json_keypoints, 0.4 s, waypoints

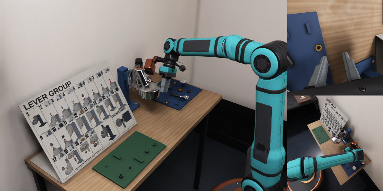R 644 121 85, -22 41 -89, -35 82 46, 31. Base. Camera -399 919 906, 70 -45 -55, -55 -84 -1
{"arm": {"points": [670.6, 72.6, 192.0, 652.9, 100.5, 73.9, 635.4, 141.8, 97.1]}, "base": [0.0, 0.0, 0.000]}

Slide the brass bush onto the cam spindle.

{"arm": {"points": [631.9, 106.1, 164.2, 640.9, 82.9, 44.1, 623.4, 130.3, 44.3]}}
